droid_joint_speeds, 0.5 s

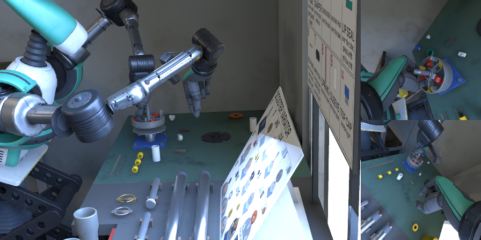R joints 113 35 -69 69 120 -99 -67, 585 -125 173, 0 1 -100, -35 94 0, 7, tips 15 30 124, 15 62 125, 6 43 74, -10 40 66, -21 39 59. L joints 152 17 -121 111 128 -105 158, 397 100 90, -28 1 -96, -1 -100 0, 2, tips 16 -34 124, 16 -58 125, 6 -45 63, -10 -43 56, -22 -42 51. Torso joints 93. Base. Camera 688 -1533 626, -10 94 -32, 99 8 -7

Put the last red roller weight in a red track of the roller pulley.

[0.00, 0.00, 0.00, 0.00, 0.00, 0.00, 0.00, 0.92, 0.000, 0.000, 0.000, 0.000, 0.000, 0.000, 0.000, 0.000, 0.000, 0.000, 0.000, 0.000, 0.000, 0.000, 0.000, 0.00, 0.00, 0.00, 0.00, 0.00, 0.00, 0.00, 0.92, -0.003, 0.026, 0.006, -0.004, -0.023, 0.006, 0.000, 0.000, 0.000, 0.000, 0.000, 0.000, 0.000, 0.000, 0.000, 0.000, 0.000, 0.000, 0.000]
